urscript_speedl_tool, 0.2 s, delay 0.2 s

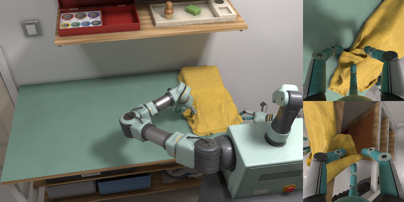R 503 1269 1149, -75 49 45, 42 87 -26, 45, tips 0 -31 147, 26 15 147, -27 16 147. L 194 1166 1136, 22 88 43, 17 -47 87, 60, tips 0 38 146, 33 -19 147, -33 -19 146. Base. Camera 1993, 1 70 71, 100 -1 0

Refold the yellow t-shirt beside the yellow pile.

speedl(in_tool([0.000, 0.000, 0.000, 0.00, 0.00, 0.00]), a=5) # right
rq_move(173) # right
set_thumb([0.000, 0.000, 0.000]) # right
set_index([0.000, 0.000, 0.000]) # right
set_middle([0.000, 0.000, 0.000]) # right
speedl(in_tool([0.001, -0.003, 0.006, 0.00, 0.00, 0.00]), a=5) # left
rq_move(148) # left
set_thumb([0.000, 0.000, 0.000]) # left
set_index([0.000, 0.000, 0.000]) # left
set_middle([0.000, 0.000, 0.000]) # left
set_base([0.000, 0.000, 0.00])
